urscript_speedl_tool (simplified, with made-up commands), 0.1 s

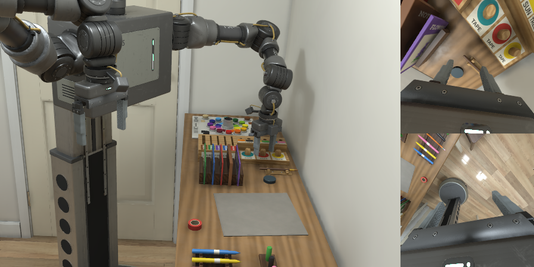R -198 427 990, 0 100 0, -59 0 -81, 110. L 276 742 1616, 0 100 0, 84 0 55, 63. Base. Camera 833, 2 39 92, 100 -5 0

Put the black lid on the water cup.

right: speedl(in_tool([0.000, 0.000, 0.000, 0.00, 0.00, 0.00]), a=5)
right: rq_move(0)
left: speedl(in_tool([-0.202, -0.058, 0.049, 0.00, 0.01, 0.36]), a=5)
left: rq_move(110)
set_base([0.000, 0.000, 0.00])
